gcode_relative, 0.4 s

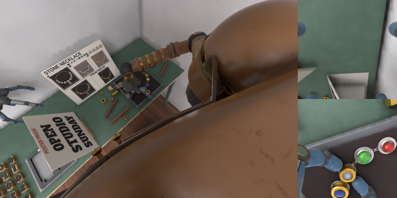R 475 -184 26, 0 -1 -100, 55 -84 0, 32, tips 0 -25 162, 140 0 162, 0 26 163, -140 0 162. L 737 418 167, 2 -20 -98, 68 72 -13, 190, tips 0 105 179, 105 0 179, 0 -105 179, -105 0 179. Base. Camera 84 -35 811, 31 -25 -92, -61 -79 0

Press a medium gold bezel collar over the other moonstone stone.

T1 G91 G1 X0.4 Y0.0 Z4.5 A0.4 B-0.2 C0.0 S31.9
T1 M100 (index) 2.7 0.0 -2.4
T1 M100 (ring) -4.6 0.0 -3.7
T2 G91 G1 X0.0 Y0.0 Z0.0 A0.0 B0.0 C0.0 S190.1
